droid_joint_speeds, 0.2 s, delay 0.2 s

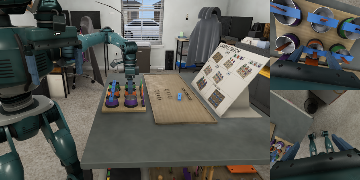R joints 120 13 -91 85 -61 98 -106, 416 1 275, 0 0 -100, 0 -100 0, 110. L joints 79 110 -83 131 -90 85 -113, 252 437 62, 0 1 -100, -70 71 0, 75. Torso joints 364. Base. Camera 894 -211 430, -63 67 -38, 73 69 0

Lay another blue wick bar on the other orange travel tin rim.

[0.00, 0.00, 0.00, 0.00, 0.00, 0.00, 0.00, 0.00, 0.00, 0.01, 0.00, 0.01, 0.00, -0.01, 0.00, 0.23, 0.000, 0.000, 0.000, 0.00]
